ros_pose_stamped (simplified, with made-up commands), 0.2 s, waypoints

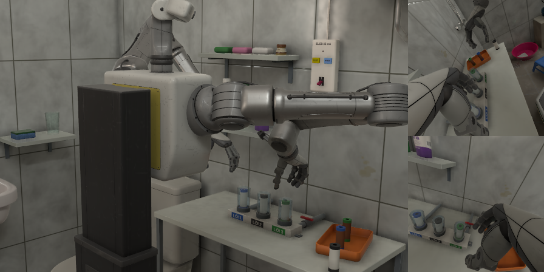R 452 -147 998, 7 38 -92, 99 -11 3, 57, tips 13 14 134, 25 87 135, 6 87 135, -11 88 131. L 444 143 998, -1 0 -100, -42 91 0, 85, tips 10 0 134, 25 -101 135, 7 -101 135, -11 -102 131. Base. Camera -858 -1099 1458, 69 70 -19, 71 -70 1
right_pose: {position: {x: 0.4519, y: -0.1465, z: 0.9975}, orientation: {x: -0.728, y: -0.657, z: -0.154, w: 0.119}}
right_gripper: {position: 0.0575}
right_thumb: {thumb_x: 0.0126, thumb_y: 0.0137, thumb_z: 0.1335}
right_index: {index_x: 0.0248, index_y: 0.0875, index_z: 0.1352}
right_middle: {middle_x: 0.0062, middle_y: 0.0874, middle_z: 0.1351}
right_ring: {ring_x: -0.0111, ring_y: 0.0879, ring_z: 0.1310}
left_pose: {position: {x: 0.4440, y: 0.1433, z: 0.9975}, orientation: {x: 0.216, y: -0.976, z: -0.001, w: 0.003}}
left_gripper: {position: 0.0846}
left_thumb: {thumb_x: 0.0104, thumb_y: -0.0005, thumb_z: 0.1338}
left_index: {index_x: 0.0248, index_y: -0.1012, index_z: 0.1352}
left_middle: {middle_x: 0.0068, middle_y: -0.1014, middle_z: 0.1350}
left_ring: {ring_x: -0.0114, ring_y: -0.1017, ring_z: 0.1312}
base: {forward: 0.0000, left: 0.0000, turn_left: 0.000}

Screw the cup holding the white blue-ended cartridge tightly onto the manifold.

finished: true
